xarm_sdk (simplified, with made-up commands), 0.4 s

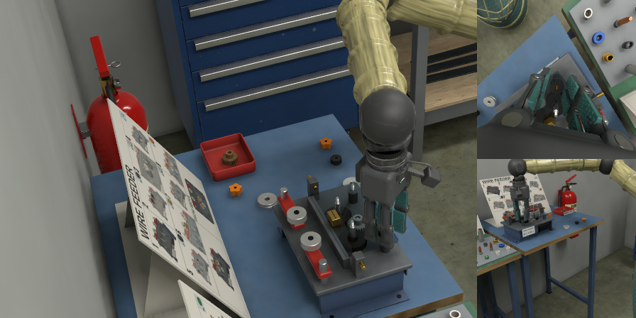R 775 -78 128, 0 0 -100, 94 34 0, 32. Camera 1400 611 1009, -37 -70 -61, -84 54 -11
arm.set_servo_cartesian([774.6, -77.7, 127.8, 180.0, -0.3, 110.2])
arm.set_gripper_position(239)

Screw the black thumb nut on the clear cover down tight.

arm.set_servo_cartesian([774.3, -77.7, 127.9, 180.0, -0.3, 158.5])
